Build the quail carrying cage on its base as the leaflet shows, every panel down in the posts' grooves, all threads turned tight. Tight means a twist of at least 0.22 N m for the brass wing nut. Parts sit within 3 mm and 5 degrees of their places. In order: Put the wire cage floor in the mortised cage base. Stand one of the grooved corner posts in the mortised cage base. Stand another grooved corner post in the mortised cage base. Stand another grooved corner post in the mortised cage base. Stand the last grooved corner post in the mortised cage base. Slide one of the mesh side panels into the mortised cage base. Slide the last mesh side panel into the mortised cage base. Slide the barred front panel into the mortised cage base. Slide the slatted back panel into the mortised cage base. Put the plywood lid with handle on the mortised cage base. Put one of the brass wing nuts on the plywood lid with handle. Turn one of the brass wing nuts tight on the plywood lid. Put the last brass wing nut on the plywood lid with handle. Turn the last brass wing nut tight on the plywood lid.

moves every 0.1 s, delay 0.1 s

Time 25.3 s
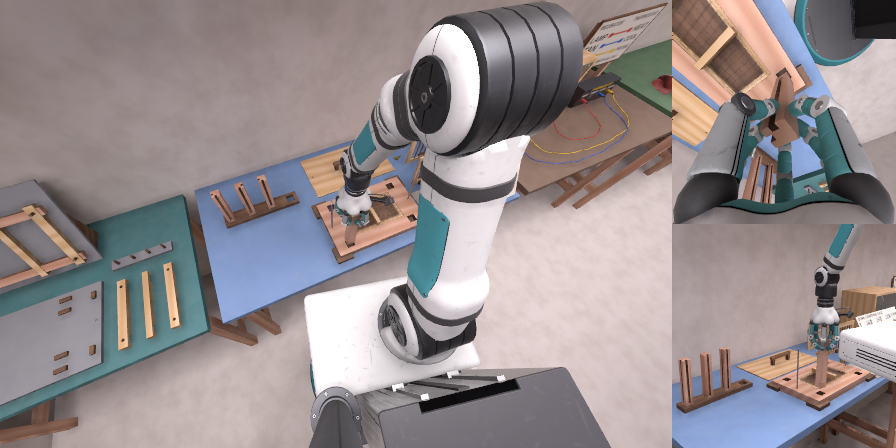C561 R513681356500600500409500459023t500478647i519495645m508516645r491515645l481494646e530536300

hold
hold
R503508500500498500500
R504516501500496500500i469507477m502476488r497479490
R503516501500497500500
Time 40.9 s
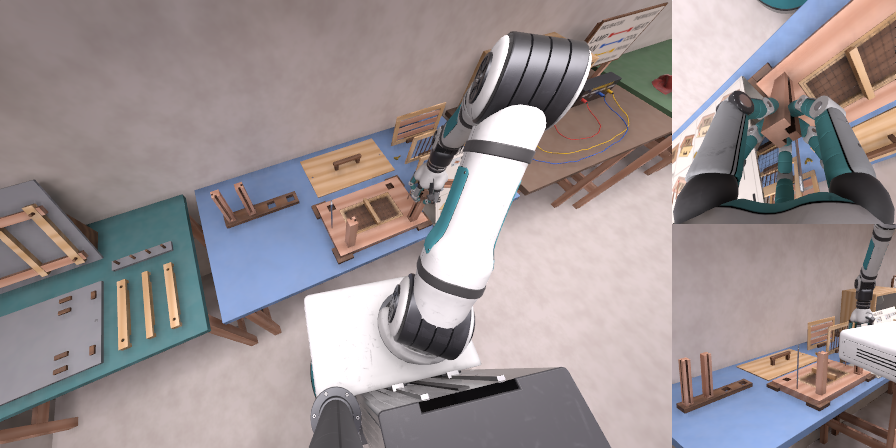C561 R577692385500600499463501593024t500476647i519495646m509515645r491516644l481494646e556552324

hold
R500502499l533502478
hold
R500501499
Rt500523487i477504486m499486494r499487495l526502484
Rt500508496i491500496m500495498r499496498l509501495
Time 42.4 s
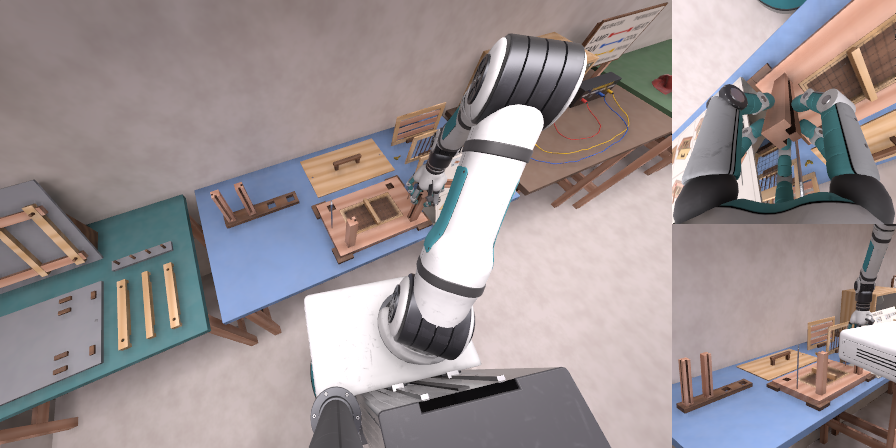C561 R576694385500600498463502593045t500467646i529491646m516524646r484524646l472490646e557553325

Rt500502500
hold
hold
R500491500r499500500
R500482500
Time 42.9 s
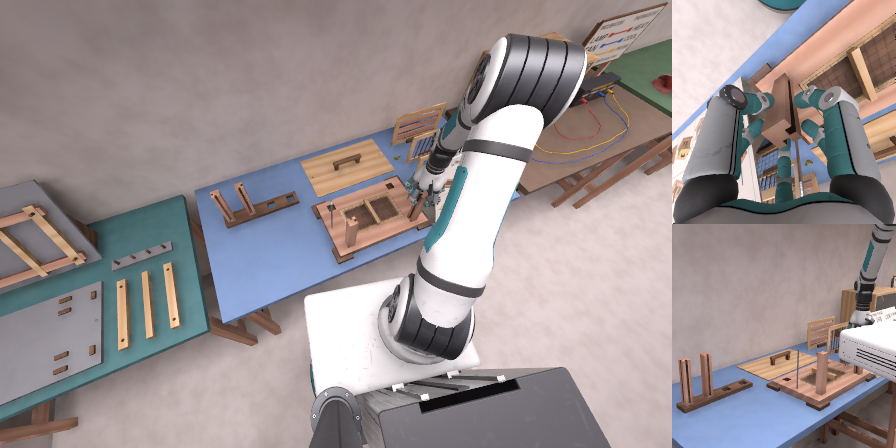C561 R576694385500600498463502593048t500468647i531490647m518526646r482526647l469490647e557553325

R500478499
R498477500500498500500
R489476504502494499500
R477478509505490498500
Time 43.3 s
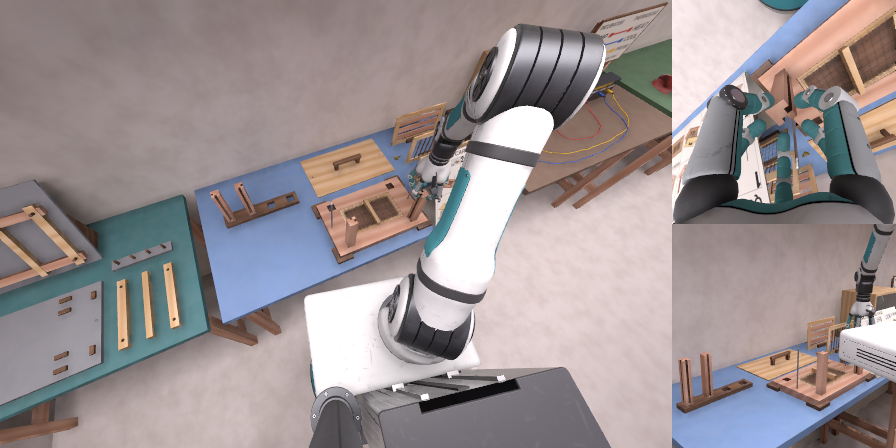C561 R575683386501600499461501592048t500468647i531490647m518526646r481526647l469490647e555548320

R466479514508486498500
R458480518511483497500
R453483518513482497500
R452485518514482498500
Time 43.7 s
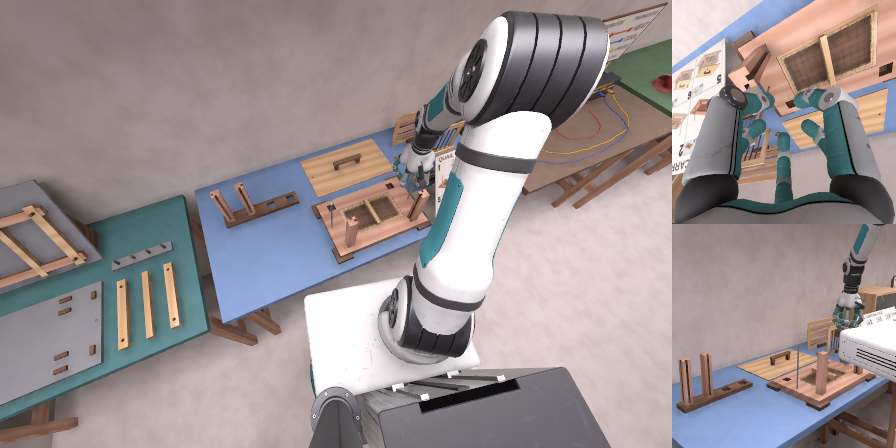C561 R562675392504599511444493583048t500468647i531490647m519526646r481526647l469490647e547542313

R452488518514483498500
R451490517513483498500
R450492515512482499500
R450494515510482499500
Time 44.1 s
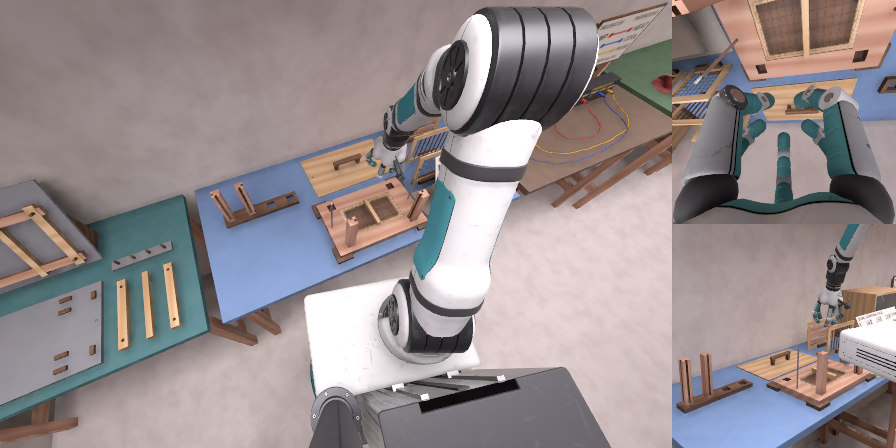C561 R537668402501594534421480558048t500468647i531490647m519526646r481526647l469490647e539539307

R449497514506483498500
R448499513503483498500
R448501512501482498500
R448504509501483498500
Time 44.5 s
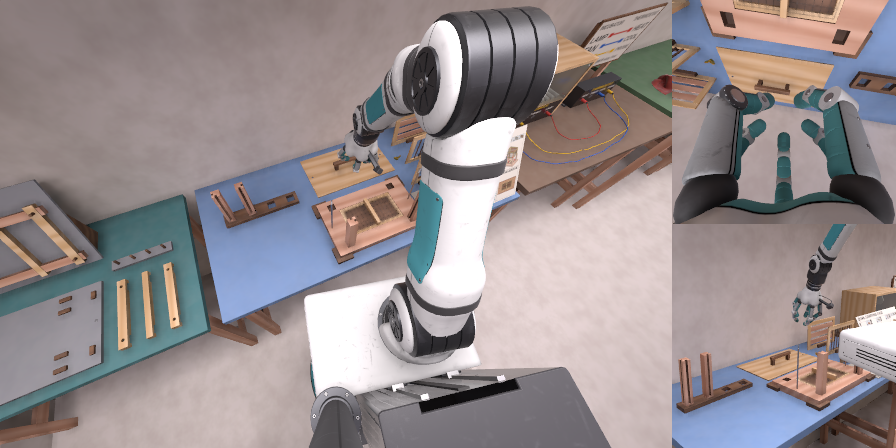C561 R514666408494591541408479533048t500468647i531490647m519526646r481526647l469490647e532540309

R447506507501483498500
R447507505501483497500
R447508502501483497500
R448509500501482498500
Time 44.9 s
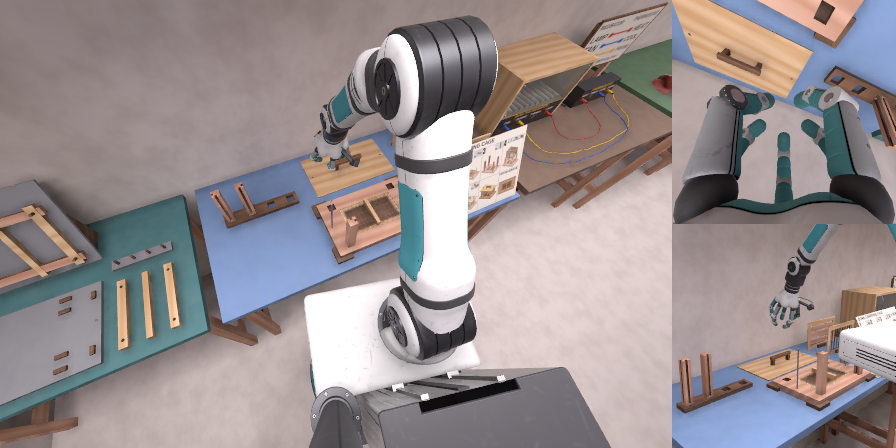C561 R490669412488591539402484508048t500468647i531490647m519526646r481526647l469490647e524544314

R448510498501482498500
R448511496501483497500
R448510494499483496500
R448510493496483495500
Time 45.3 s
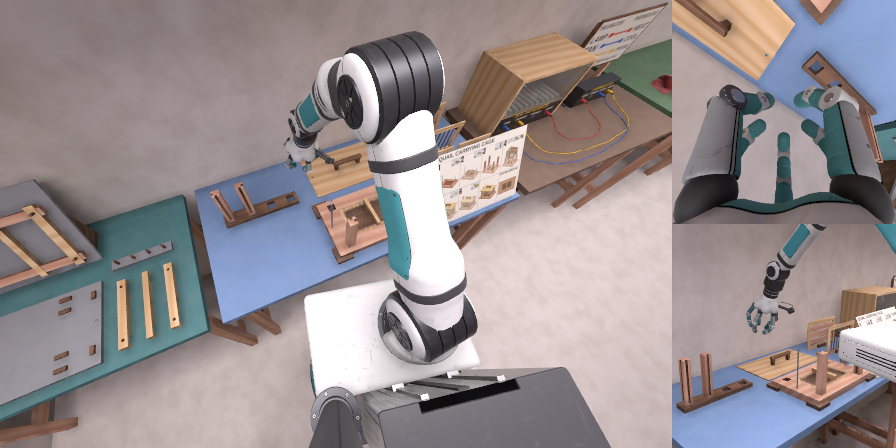C561 R466673411483592536402489481048t500468647i531490647m519526646r481526647l469490647e514550319

R448509491493484494500
R448508489491486493500
R449506487490491493500
R450506485489497494500
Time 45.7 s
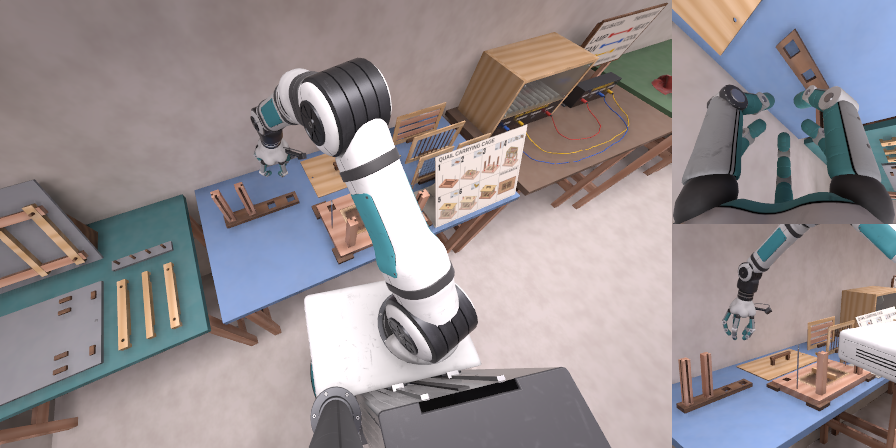C561 R443677406486597521408496460048t500468647i531490647m519526646r481526647l469490647e502559323

R451505484489500494500
R454504484490500494500
R459503485492500495500
R464503486494500496500
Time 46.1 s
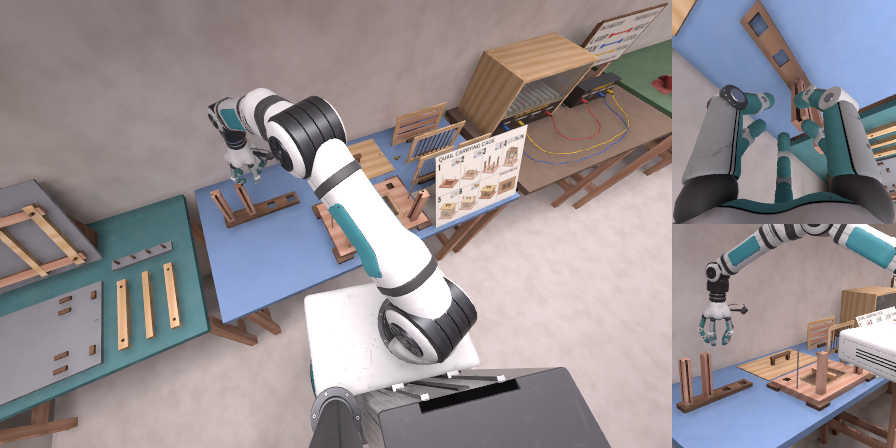C561 R421679399496600505408498460048t500468647i531490647m519526646r481526647l469490647e488574326

R474502489497500497500
R484501493499500499500
R493500496499500500500
R498500498
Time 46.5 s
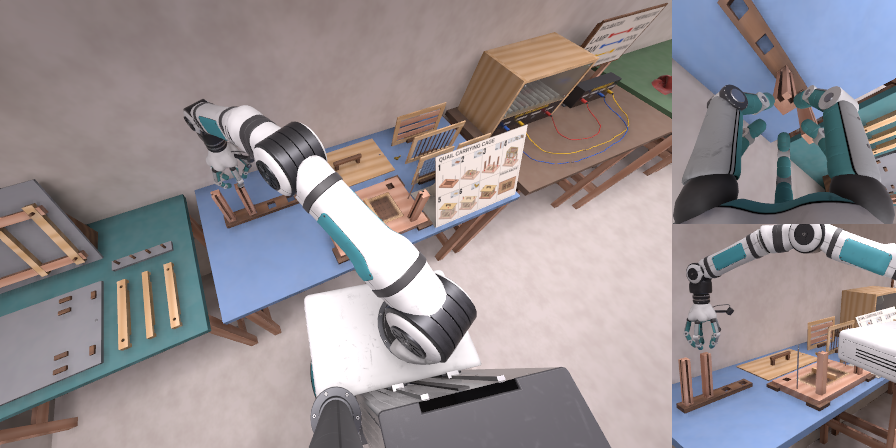C561 R411679395500600500408500460048t500468647i531490647m519526646r481526647l469490647e480586327

hold
hold
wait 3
R503499499
hold
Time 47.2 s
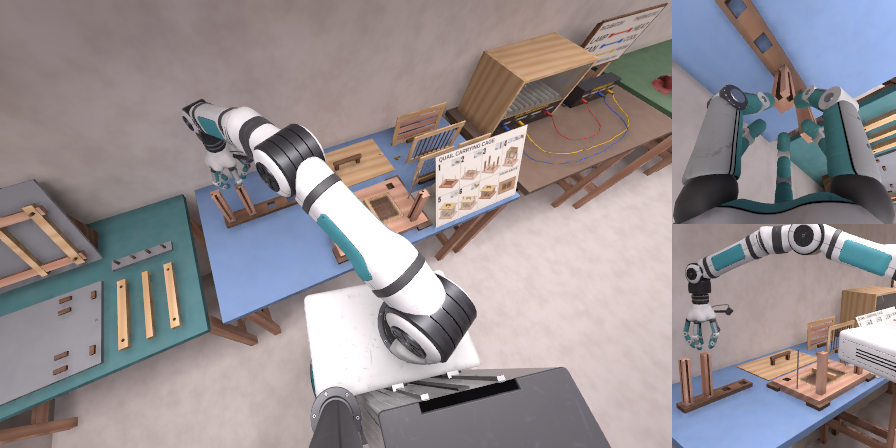C561 R410680395500600500408500460048t500468647i531490647m519526646r481526647l469490647e480587327

hold
hold
R501515499t500498500i501499500m501502500r499502500l498500500
R502528499t500497500i503499500m502503500r498503500l497499500
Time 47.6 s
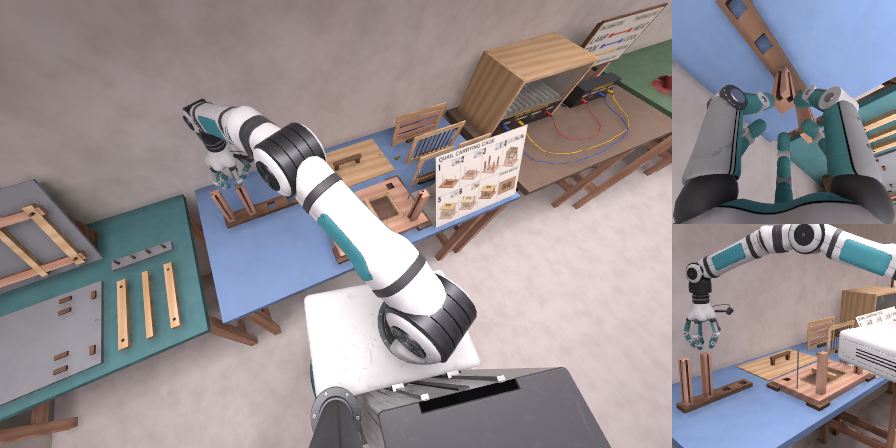C561 R411679395500600500408500460048t500468647i531490647m519526646r481526647l469490647e480587327

R502531499m502502500
R502526499
R502520499
R501514499
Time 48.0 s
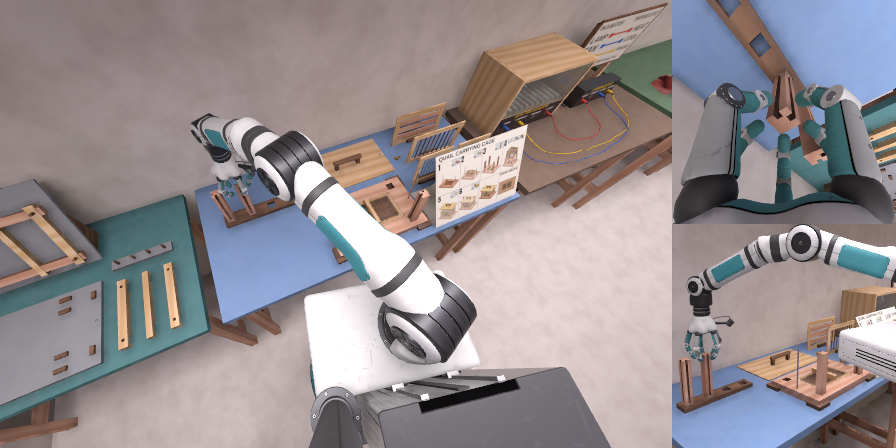C561 R411692395501600500408500460054t500465647i533489647m520528647r479528647l467489647e479593328

hold
R501502499
hold
hold
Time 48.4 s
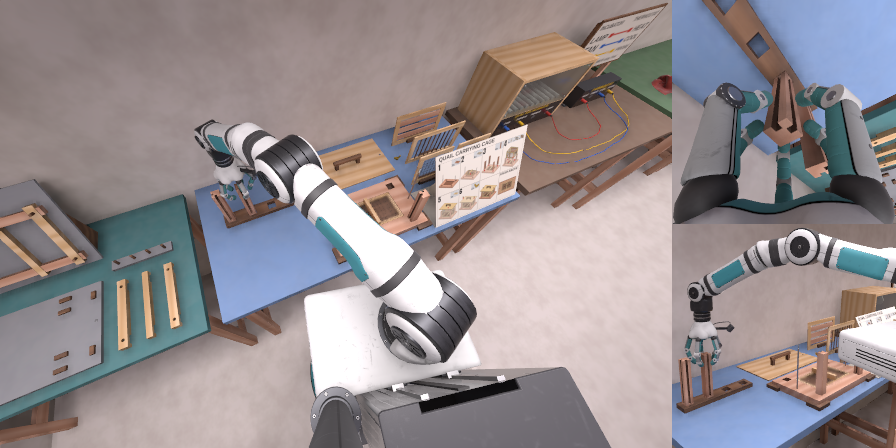C561 R411695395500600500408500460054t500465647i534489647m521528647r479529647l466489647e478594329

Rt500502500i498500500m499499500r501499500l502501500
Rt500505500i495501500m497496500r503496500l505502500
Rt500508500i492503500m495493500r505493500l508503500
Rt500510500i490503500m493491500r507491500l510503500
Rt500511500i489504500m493490500r507490500l511504500
Rt500504499i496501499m498497499r503496499l504501499
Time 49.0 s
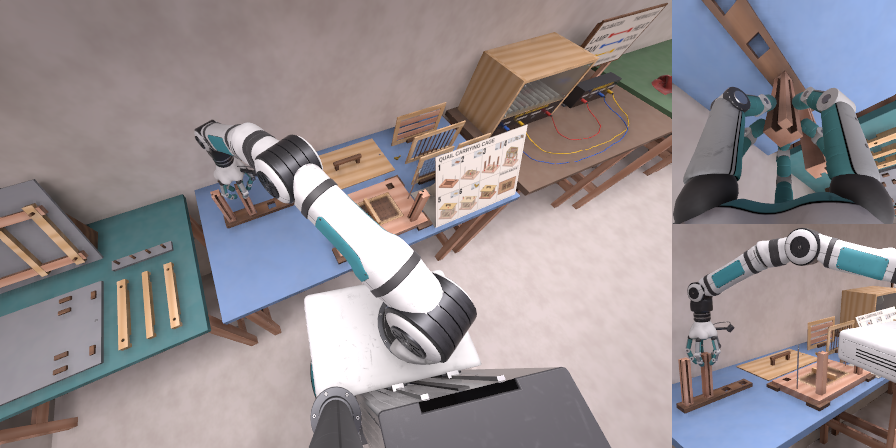C561 R411695395500600500408500460040t500473647i527491647m516522647r483523647l473491647e478595329

Rt500506497i491503496m494492496r506492496l509503496
Rt500514492i481506489m488484488r512484488l519506489
Rt500522487i472509481m483476481r517476481l528509481
Rr514477482
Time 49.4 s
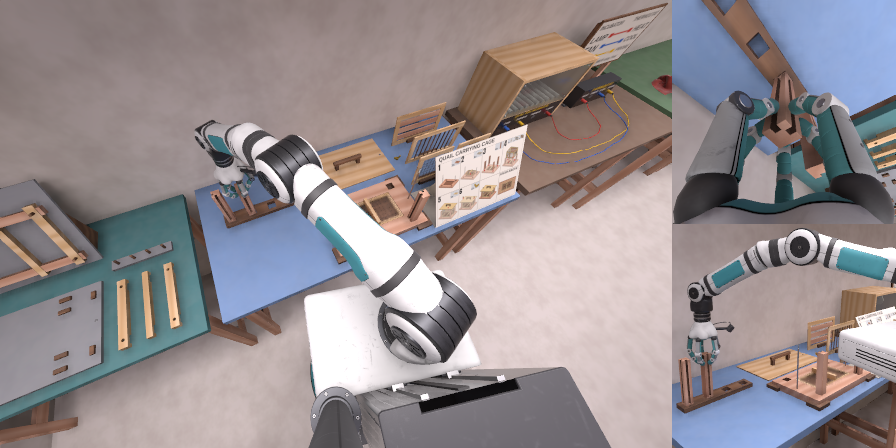C561 R411695395500600500408500460029t500477646i521493646m513518646r487518646l479493646e478595329

Rt500520489i478504486m492481488r507481489l524507485
Rt500515492i484502491m497486493r501486493l518505489
Ri484501491m498486493r501486494
Rt500516491i483501491m498485493r500485493
Rm499485493
R501498499
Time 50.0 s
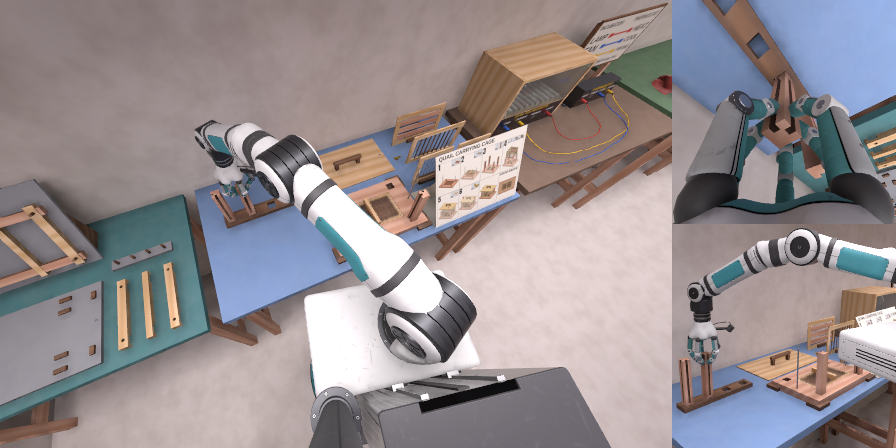C561 R411695395501600500408500460023t500477646i519495644m508516644r492516643l480494645e478595329

R501491499t500517491m499485493r499485494l519505489
R502484500
R505481500
R510482500t500519489i481501489m500484492r499484493l521506487
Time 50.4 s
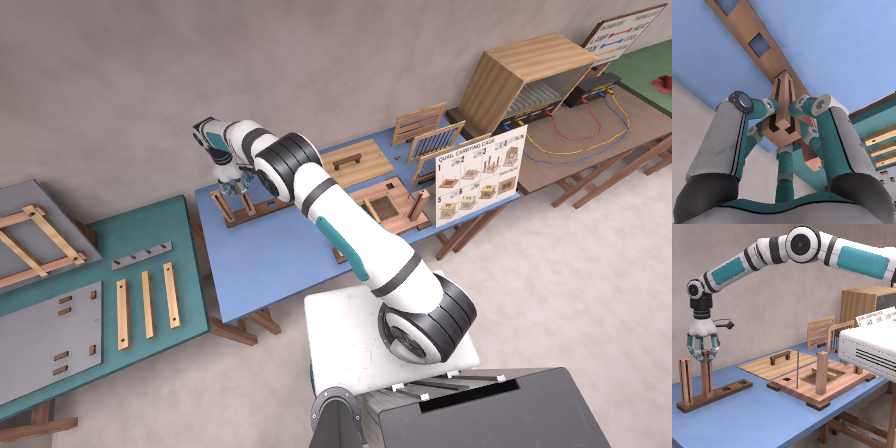C561 R411692395500600500408500460023t500477646i519495645m508516644r492516644l480494645e479592328

R524484501t500522487i478502487m498482491r500481491l524507485
R538484503t500524485i475503484m497479488r502479489l526508482
R548486503t500523486i474504483m496478488r502478488l528509481
R551488503m497478488r501478488l528509480
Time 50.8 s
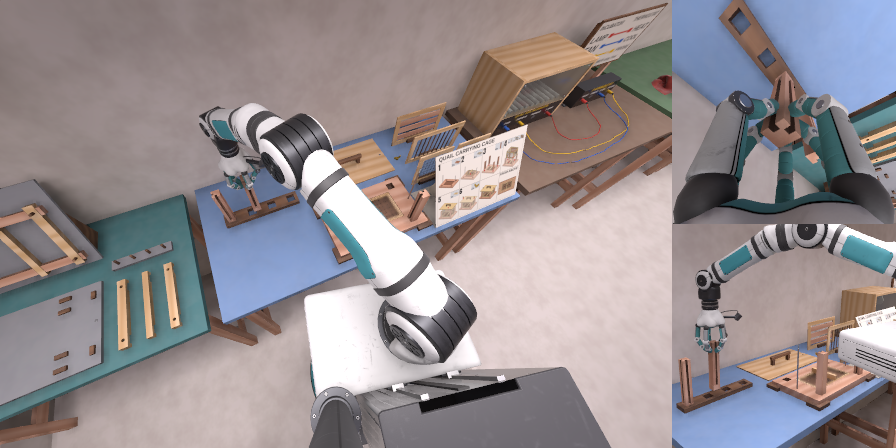C561 R421684396500600500408500460023t500477646i519495644m508515644r492516643l480494645e485581328

R553490503
R553492503
R554495503m498479489r500478489l528507481
R554498502
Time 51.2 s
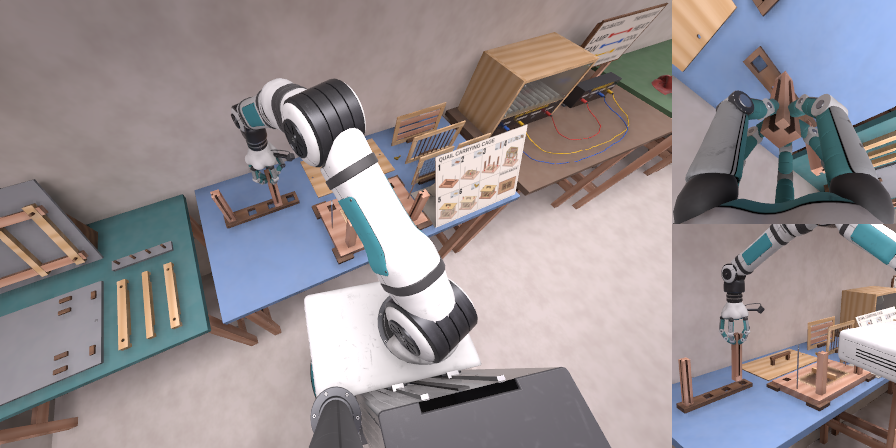C561 R444680397500600500408500460022t500477646i519495644m508515644r492516643l481495645e496566326

R553502500t500523485m499479489r498478489l528507480
R553505499
R554505499
R553503499i473503483m501479490r497478490
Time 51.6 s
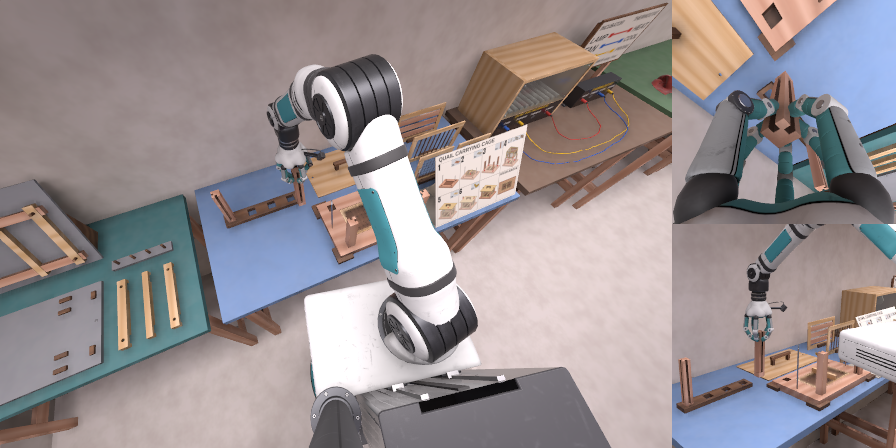C561 R467681398500600500408500460022t500477645i519495644m509515644r492515643l481495645e507558326

R549502498
R544501498
R533500499t500524485m501480490r496478490
R521500499
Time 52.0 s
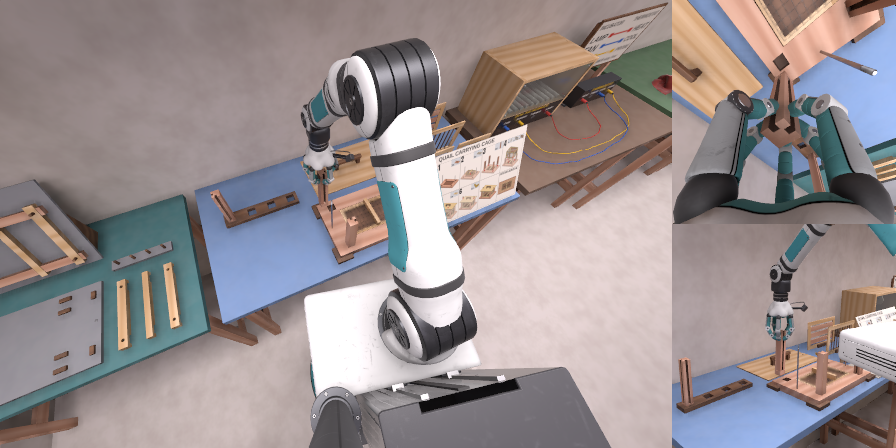C561 R489681397500600500408500460022t500477645i519494644m509515644r492515643l481495645e517553325

R511500499m502480491r495479491l529507480
hold
hold
hold
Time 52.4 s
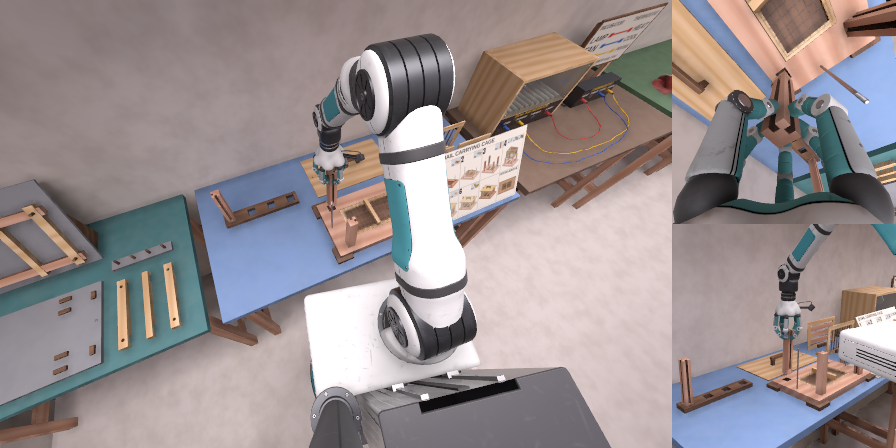C561 R494681397500600500408500460023t500477645i519494644m509515644r492515643l481495645e520552324

Rm503480491l529506480
hold
hold
Ri473503482m504480491r495480492
hold
R501501499
hold
Rt500525484i473502482l529505479
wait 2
R500508500501502500500m504481492
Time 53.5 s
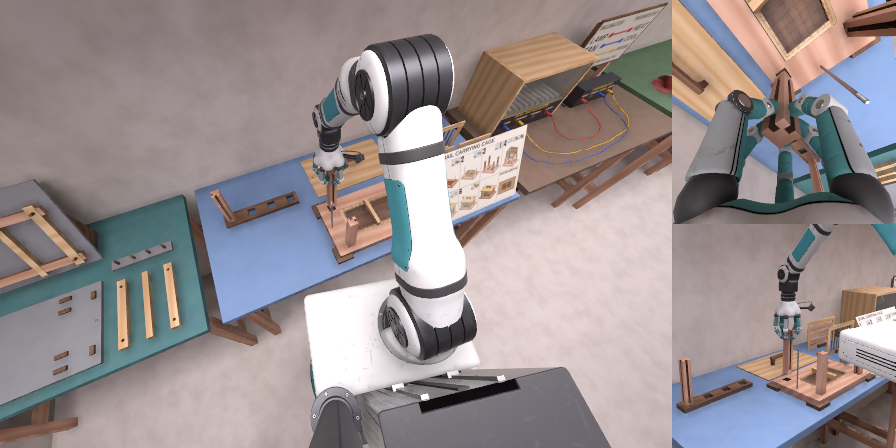C561 R494682397500600500408500460023t500477645i519494644m509514644r492515643l481494644e520553325

R500516500500503500500
R501516499500502500500i473501482r494481493l530504479
R501512500
R501509499
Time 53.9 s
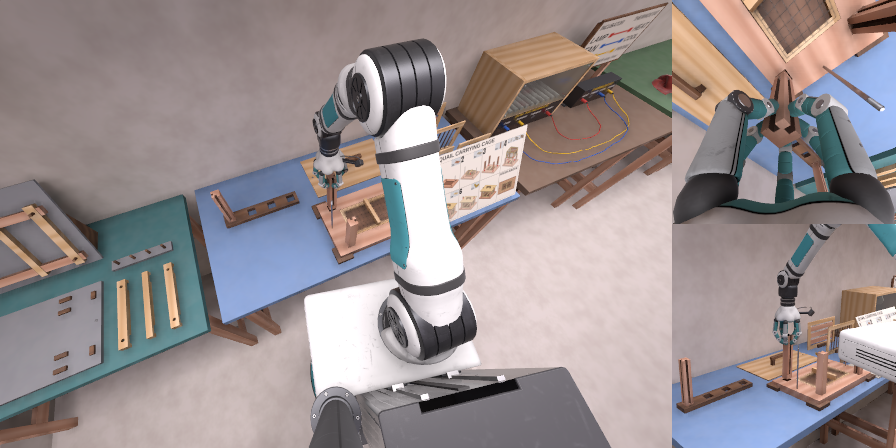C561 R494687397500600500407500463023t500477645i519494644m510514644r492515643l481494644e519555327

R501507499l529504480
R501504499
hold
Rm504482492r494482493
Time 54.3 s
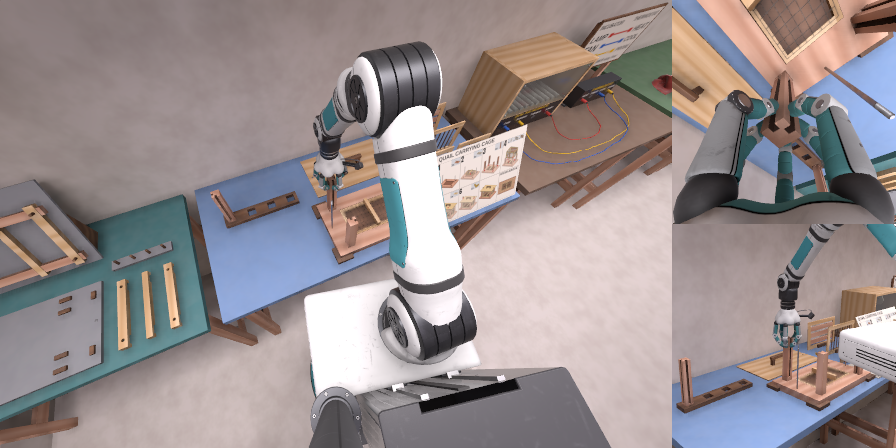C561 R494690397500600500407500463023t500477645i519494644m510514644r491515644l481494645e518556328

hold
R500501499
R500506499t500526483i472500482m504482493l530503479
R499510498501500499500
R499510498
R500508499m504483493l529503481
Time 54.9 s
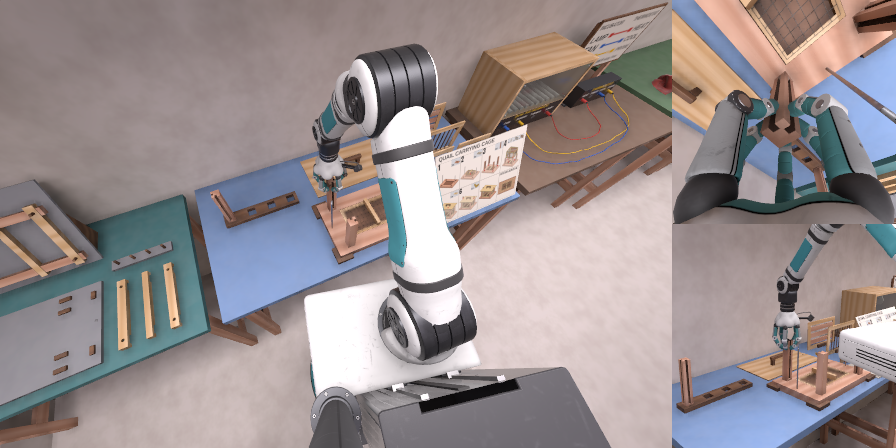C561 R494693397501600501407501463023t500477645i519494644m510515644r491515644l481494644e518557329

R501505499
hold
Rr494483494l530502480
hold
Rt500520488i480504488m500489495r499488496l523503486
Rt500507497i492500497m501496499r499496499l508501496
Rt500499500i500499500m501500500r499500500l500500501
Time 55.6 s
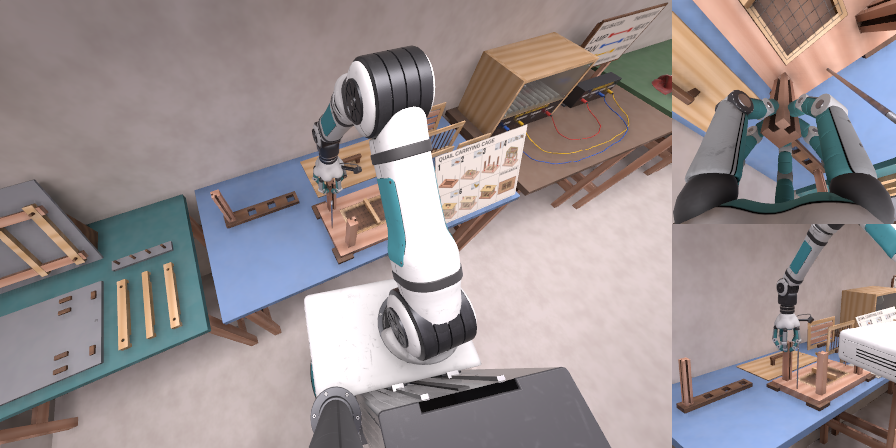C561 R494694397501600501407501463023t500477645i519495644m509515644r492516644l481494645e517558330

Ri500499500m501500500r499500500l500499500
R501501499i500499500r499500500l500499500
Rt500500499i500500499m501500500r499500500l500500499
Rt500498499i502499499m503502499r497502499l498499499
Rt500494500i507497500m507508501r493507501l493497500
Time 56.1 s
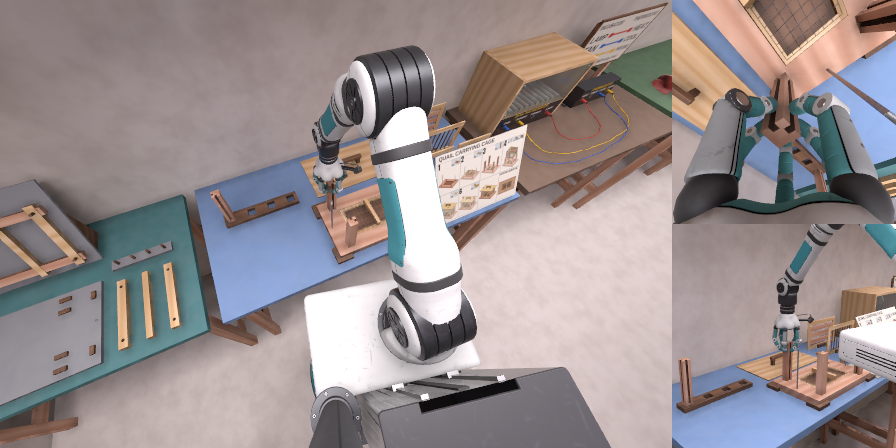C561 R494694397501600501407502463027t500474646i521494645m510517644r491517644l478493645e517558330

Rt500492501i509496501m509509502r490509502l491496501
Rt500494501m506507502r493507502l493497501
Rt500499500l496499501
Rt500501500i501500501m501502501r498501501
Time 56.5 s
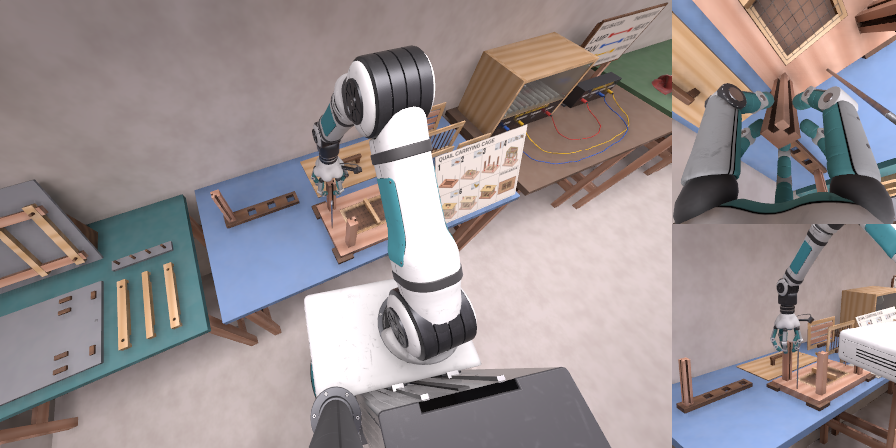C561 R494694397501600501407501463046t500467646i529490646m517524646r483524645l471490646e517558330

Rm501501501r499501501
Ri500500501
hold
R501499500
R501492500
R501484499
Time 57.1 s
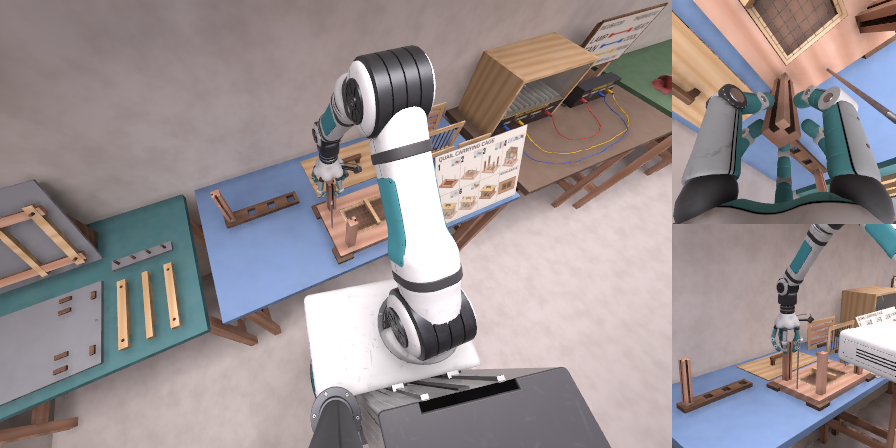C561 R494693397501600501407501463048t500468646i531490647m519526647r481526647l470490646e517558330

R500478499500501500500
R499476499501504501500
R492478500502511501500
R483482500503519502500
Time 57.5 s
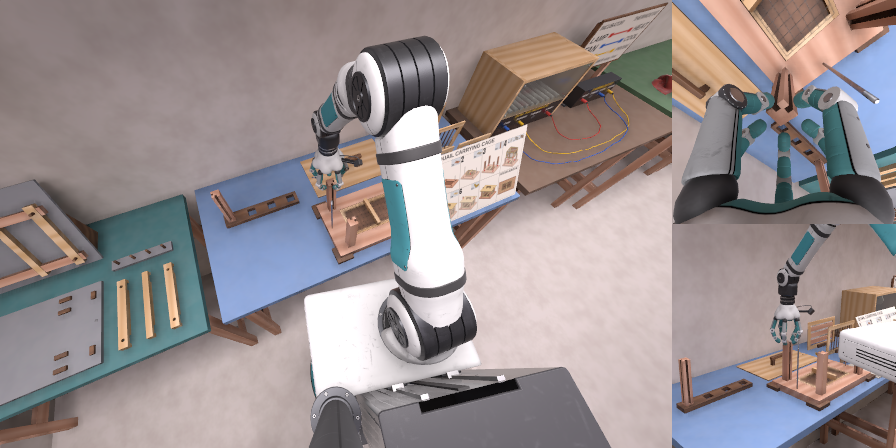C561 R493684397500600502405501468048t500468646i531490647m519526647r481526647l470490646e519553325

R475487501504524504500
R471490501505527505500
R470492502506527506500
R470494502506526507500
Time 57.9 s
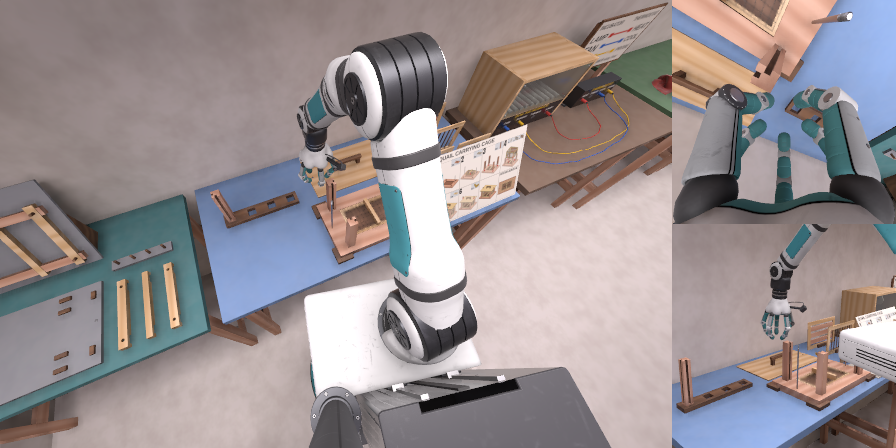C561 R481678398497599510400496505048t500468646i530490647m519526647r481526647l470490646e516551321

R470496501506525509500
R470497501505525510500
R471497501504525510500
R471497501503524511500
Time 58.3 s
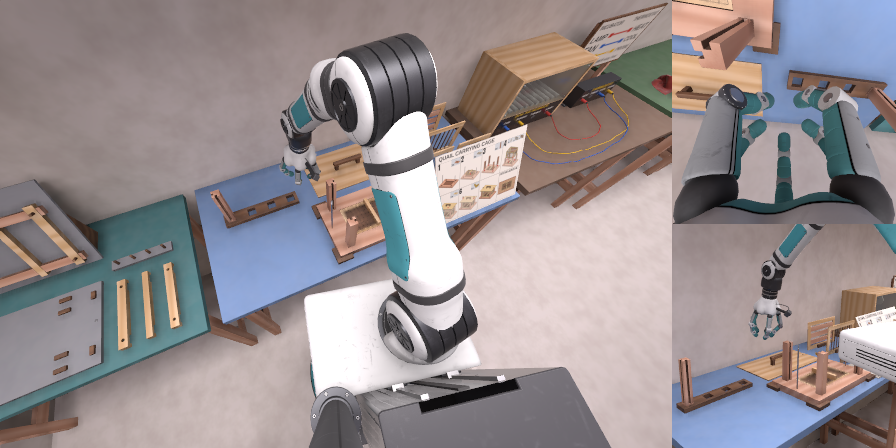C561 R467676399490597520411482542048t500468646i530490647m519526647r481526647l470490646e512550318

R471498501502524512500
R471498501500524512500
R470498501498524511500
R469498501497524510500
